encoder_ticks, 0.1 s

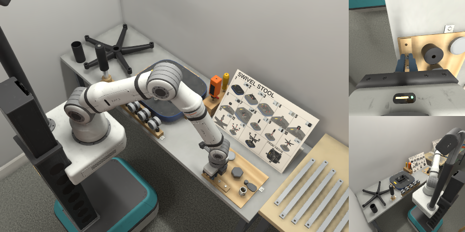R joints 59 51 100 0 29 -150, 339 -468 715, 0 1 -100, 100 1 0, 10. Torso joints 454. Base. Camera -239 -814 1965, 43 44 -79, 72 -70 0
2722,2632,3185,2051,2379,338,10,454,0,0,2048

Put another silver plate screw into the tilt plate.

2722,2625,3187,2051,2384,338,0,454,0,0,2048
